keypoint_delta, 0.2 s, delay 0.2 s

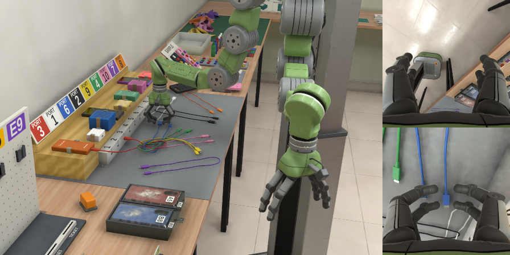R -115 878 2017, 0 100 0, -100 0 6, 26, tips 18 -21 131, 18 21 131, -18 21 131, -18 -21 131. L 258 638 1003, 0 100 0, -93 0 -37, 126, tips 18 74 147, 18 -74 147, -18 -74 147, -18 74 147. Base. Camera 893, 1 41 91, 100 -3 0

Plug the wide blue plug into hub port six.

R500517499500500503500500503t500500500i500500500m500500500r500500500 L500500500500500500500500500 B500500500
